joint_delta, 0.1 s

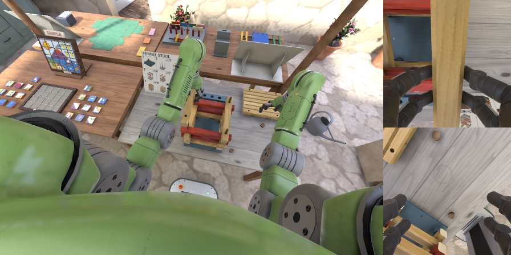R joints 15 2 63 43 126 140 -109, 541 -322 279, 0 1 -100, -76 -64 0, 100, tips 18 -58 146, 18 58 147, -18 57 147, -18 -58 146. L joints -12 5 65 48 104 165 25, 542 106 338, -1 2 -100, 1 100 2, 27, tips 19 22 145, 18 -21 146, -18 -21 146, -18 22 145. Torso joints 826. Base. Camera 95 11 911, 43 9 -90, 20 -98 0

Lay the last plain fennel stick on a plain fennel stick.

Rt500500500i500500500m500501500r500500500 L489501496505505500513485t500469484i500544474m500542475r500457475 B500500500
